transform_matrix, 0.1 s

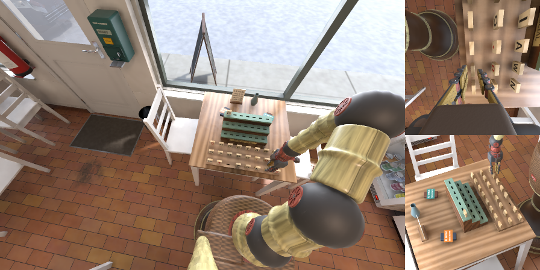R 419 -166 830, -1 1 -100, 100 1 -1, 26. Base. Camera 43 201 1757, 50 9 -86, 18 -98 0
matrix: -0.008 1.000 -0.006 0.419 1.000 0.008 0.007 -0.166 0.008 -0.006 -1.000 0.830; gripper: 0.026
base: 0.000 0.000 0.000

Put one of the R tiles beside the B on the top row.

matrix: -0.008 1.000 -0.006 0.419 1.000 0.008 0.007 -0.166 0.007 -0.006 -1.000 0.830
